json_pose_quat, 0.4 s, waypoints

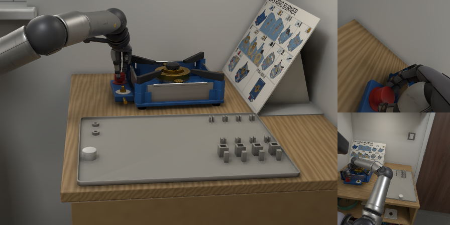R 513 125 59, 1 0 -100, 36 93 1, 26, tips 11 19 105, 20 57 106, 6 58 105, -9 36 47. Base. Camera 360 -1479 549, 17 92 -36, 98 -18 2
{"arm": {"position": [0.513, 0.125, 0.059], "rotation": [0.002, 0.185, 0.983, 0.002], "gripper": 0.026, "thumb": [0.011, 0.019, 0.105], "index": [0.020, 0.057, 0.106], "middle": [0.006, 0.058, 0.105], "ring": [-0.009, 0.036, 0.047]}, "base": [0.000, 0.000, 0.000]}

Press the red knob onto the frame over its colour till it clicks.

{"arm": {"position": [0.514, 0.124, 0.061], "thumb": [0.011, 0.018, 0.105], "index": [0.021, 0.058, 0.106], "middle": [0.006, 0.059, 0.105]}}
